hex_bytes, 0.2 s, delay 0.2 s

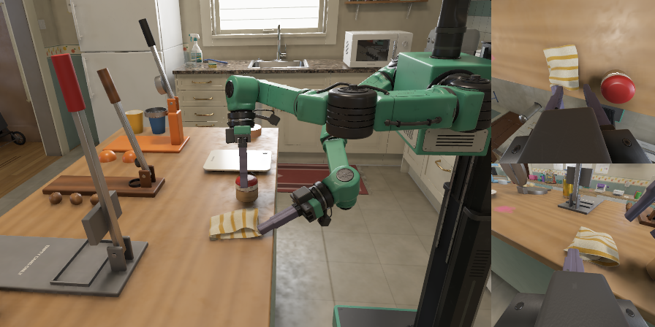R 30 471 685, -89 34 -32, -34 -1 94, 0. L -14 396 779, 1 93 -35, -3 35 93, 40. Camera 485, -1 41 91, 100 2 0

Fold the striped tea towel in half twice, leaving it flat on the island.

8018057FE800800800FFF8017FE7FB80F80B7FB7F8
